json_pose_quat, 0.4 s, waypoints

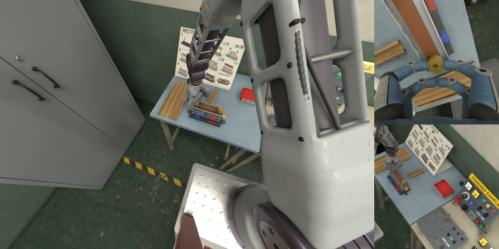R 649 319 915, 0 0 -100, -88 48 0, 22, tips 18 -20 130, 18 18 130, -18 7 126, -18 -6 126. Camera 187 210 1502, 46 15 -88, 31 -95 0
{"arm": {"position": [0.649, 0.319, 0.915], "rotation": [0.001, -0.512, 0.859, -0.001], "gripper": 0.022, "thumb": [0.018, -0.020, 0.130], "index": [0.018, 0.018, 0.130], "middle": [-0.018, 0.007, 0.126], "ring": [-0.018, -0.006, 0.126]}}

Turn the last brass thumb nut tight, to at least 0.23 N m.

{"arm": {"position": [0.660, 0.307, 0.915], "rotation": [0.000, -0.070, 0.998, -0.001], "gripper": 0.007, "thumb": [0.019, -0.010, 0.126], "index": [0.018, 0.002, 0.123], "middle": [-0.018, 0.002, 0.125], "ring": [-0.018, -0.002, 0.125]}}
